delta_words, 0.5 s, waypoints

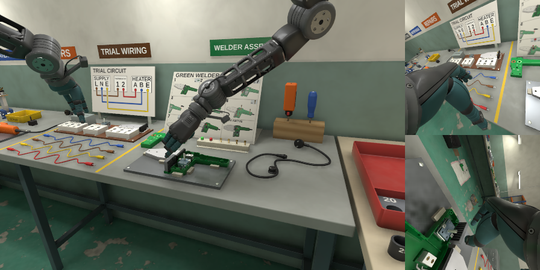R -112 323 697, -56 80 22, -37 0 -93, 16, tips 15 25 125, 15 69 126, 7 44 74, -10 41 66. L -392 204 750, 14 99 7, 37 1 -93, 96, tips 15 12 123, 21 -106 124, 4 -106 125, -13 -107 122. Base. Camera 399, -2 36 93, 100 4 0

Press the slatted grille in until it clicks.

R left 7 down 1 away 4 tipnear 8 cw 1 tipright 20 close 16t502512497i502486497m500500499r500500499 L right 0 B500500500
